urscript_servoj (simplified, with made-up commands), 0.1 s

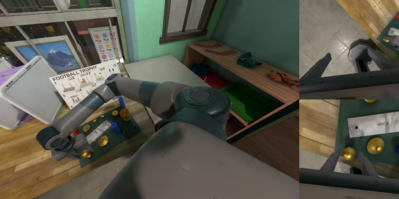R joints 70 12 -95 104 -111 86 111, 483 41 64, -1 0 -100, -30 -95 0, 61. L joints 108 72 -83 131 -70 104 -96, 410 367 395, 0 0 -100, 37 -93 0, 128. Torso joints 850. Base. Head -55 50. Camera 100 -61 712, 37 -53 -76, -82 -57 0
right: servoj([1.2184, 0.2116, -1.6493, 1.8131, -1.9384, 1.5092, 1.9305])
right: rq_move(133)
left: servoj([1.8852, 1.2498, -1.4471, 2.2798, -1.2136, 1.8197, -1.6782])
left: rq_move(0)
set_torso([0.850])
set_base([0.000, 0.000, 0.0000])
set_head([-0.9617, 0.8672])

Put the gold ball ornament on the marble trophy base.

right: servoj([1.2093, 0.2122, -1.6574, 1.8095, -1.9560, 1.4978, 1.9220])
set_base([0.000, 0.000, 0.0002])
